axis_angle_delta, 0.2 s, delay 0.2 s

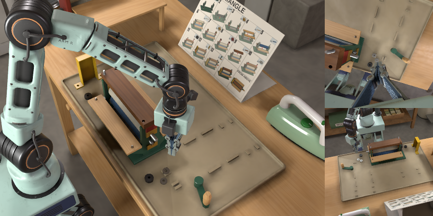R 395 -160 171, 0 0 -100, 55 -84 0, 0. Base. Camera -9 -695 1112, 37 55 -75, 83 -56 0

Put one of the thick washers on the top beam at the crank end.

position: -1.1 0.1 -1.8; rotation: -0.01 0.00 -1.00 5.8; gripper: 3.6
base: 0.0 0.0 0.0
